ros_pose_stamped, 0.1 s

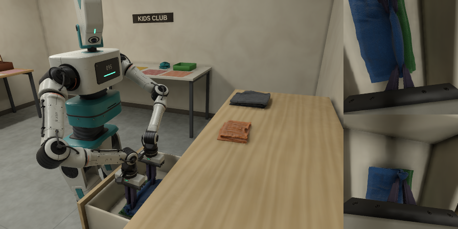R 315 -215 657, -5 1 -100, -99 13 5, 13. L 338 -31 656, -5 1 -100, -99 13 5, 13. Base. Camera 782 -989 1436, -29 88 -36, 95 30 -3
right_pose: {position: {x: 0.3147, y: -0.2151, z: 0.6572}, orientation: {x: 0.660, y: -0.751, z: -0.021, w: 0.018}}
right_gripper: {position: 0.0128}
left_pose: {position: {x: 0.3382, y: -0.0307, z: 0.6562}, orientation: {x: 0.660, y: -0.751, z: -0.020, w: 0.017}}
left_gripper: {position: 0.0126}
base: {forward: 0.0000, left: 0.0000, turn_left: 0.000}

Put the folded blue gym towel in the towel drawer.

right_pose: {position: {x: 0.3126, y: -0.2169, z: 0.6530}, orientation: {x: 0.661, y: -0.751, z: 0.010, w: -0.006}}
right_gripper: {position: 0.0088}
left_pose: {position: {x: 0.3383, y: -0.0289, z: 0.6520}, orientation: {x: 0.660, y: -0.751, z: 0.005, w: -0.009}}
left_gripper: {position: 0.0085}
base: {forward: 0.0000, left: -0.0001, turn_left: 0.000}
